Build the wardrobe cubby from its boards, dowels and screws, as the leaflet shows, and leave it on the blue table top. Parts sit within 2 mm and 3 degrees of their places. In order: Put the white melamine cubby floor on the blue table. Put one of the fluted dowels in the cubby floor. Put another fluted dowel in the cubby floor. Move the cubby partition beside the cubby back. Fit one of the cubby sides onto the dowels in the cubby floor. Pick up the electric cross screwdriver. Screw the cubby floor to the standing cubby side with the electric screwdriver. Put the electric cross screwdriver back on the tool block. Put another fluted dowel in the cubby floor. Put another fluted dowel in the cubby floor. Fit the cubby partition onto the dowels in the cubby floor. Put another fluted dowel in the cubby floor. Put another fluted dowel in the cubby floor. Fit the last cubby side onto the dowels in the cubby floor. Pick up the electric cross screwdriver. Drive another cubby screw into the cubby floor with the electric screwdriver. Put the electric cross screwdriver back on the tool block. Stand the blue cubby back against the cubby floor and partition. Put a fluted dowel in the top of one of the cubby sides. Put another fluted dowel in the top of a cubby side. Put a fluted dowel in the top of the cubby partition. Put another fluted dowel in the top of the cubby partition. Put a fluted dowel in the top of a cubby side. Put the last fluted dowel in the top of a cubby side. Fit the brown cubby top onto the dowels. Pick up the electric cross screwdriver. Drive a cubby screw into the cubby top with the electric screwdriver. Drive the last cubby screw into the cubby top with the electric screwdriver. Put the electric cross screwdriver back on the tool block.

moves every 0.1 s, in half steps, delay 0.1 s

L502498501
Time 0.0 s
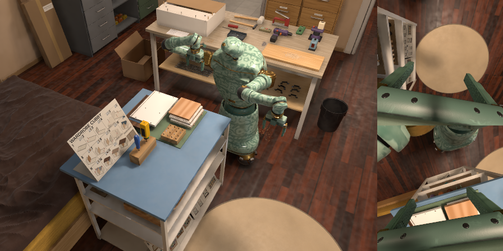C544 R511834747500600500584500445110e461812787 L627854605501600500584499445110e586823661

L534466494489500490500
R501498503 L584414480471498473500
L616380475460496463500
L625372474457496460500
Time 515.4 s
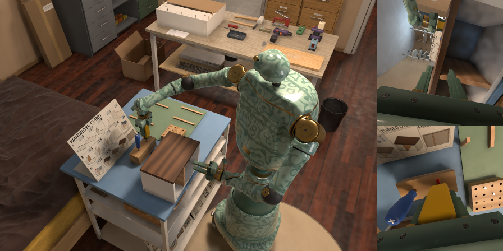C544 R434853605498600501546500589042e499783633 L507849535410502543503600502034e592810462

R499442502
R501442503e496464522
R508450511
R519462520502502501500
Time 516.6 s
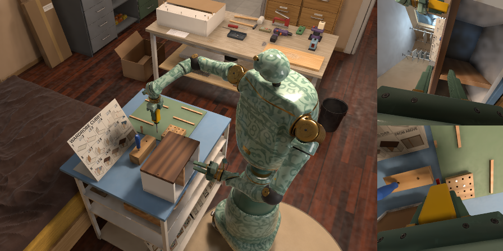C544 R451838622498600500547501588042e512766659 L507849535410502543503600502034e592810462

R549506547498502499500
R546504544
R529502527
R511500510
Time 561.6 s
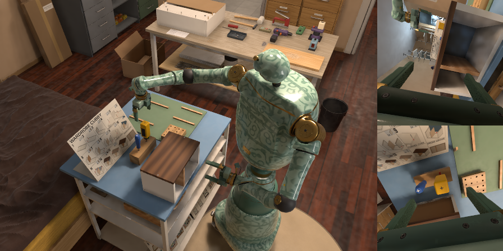C544 R434819606497600498549503587110e500777638 L523849527410502543502600501110e604810452

hold
hold
hold
hold
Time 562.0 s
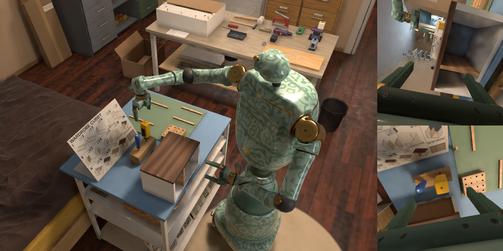C544 R433820606497600498549503587110e500777638 L523849527410502543502600501110e604810452

hold
hold
hold
hold
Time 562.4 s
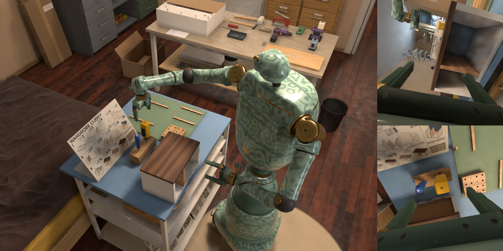C544 R433820606497600498549503587110e500777638 L523849527410502543502600501110e604810452

hold
hold
hold
hold
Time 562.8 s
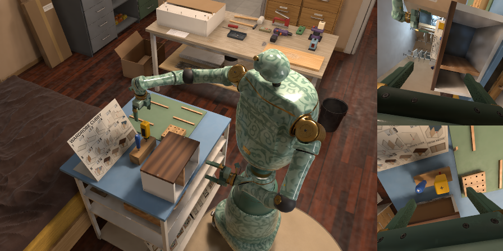C544 R433820606497600498549503587110e500777638 L523849527410502543502600501110e604810452

done
